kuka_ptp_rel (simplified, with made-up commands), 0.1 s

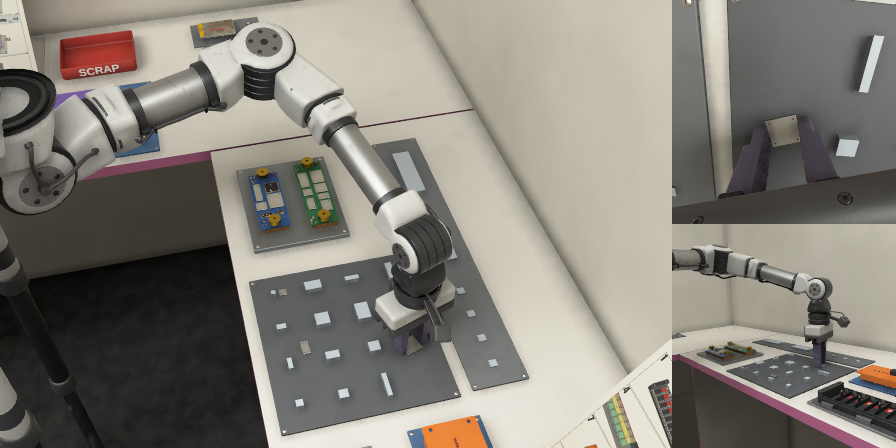R joints -20 95 107 96 86 73 2, 715 -230 12, 0 0 -100, -97 -23 0, 26. Torso joints 663. Base. Camera 389 -861 1018, 21 65 -73, 95 -31 0

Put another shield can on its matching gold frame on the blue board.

PTP_REL {A1 -0.10, A2 0.32, A3 -0.32, A4 0.14, A5 -0.31, A6 0.28, A7 0.03}
GRIP(0.0)
